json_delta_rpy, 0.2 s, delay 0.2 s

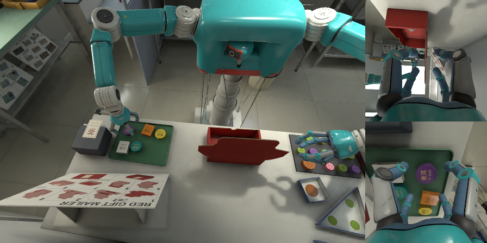R 451 -500 56, -1 0 -100, -69 72 1, 86, tips 0 -50 123, 49 0 123, 0 49 123, -49 0 123. L 558 165 187, 1 -75 -67, 65 51 -57, 46, tips 0 29 123, 29 0 123, 0 -30 123, -29 0 123. Base. Camera 815 -180 732, -52 -9 -85, -11 99 -4

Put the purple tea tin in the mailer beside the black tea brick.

{"right": {"position": {"x": -0.2, "y": -0.4, "z": -12.8}, "grip": 0.49, "thumb": {"thumb_x": 0.0, "thumb_y": 7.6, "thumb_z": 0.0}, "index": {"index_x": -7.5, "index_y": 0.0, "index_z": 0.0}, "middle": {"middle_x": 0.0, "middle_y": -8.6, "middle_z": 0.0}, "ring": {"ring_x": 8.1, "ring_y": 0.0, "ring_z": 0.0}}}
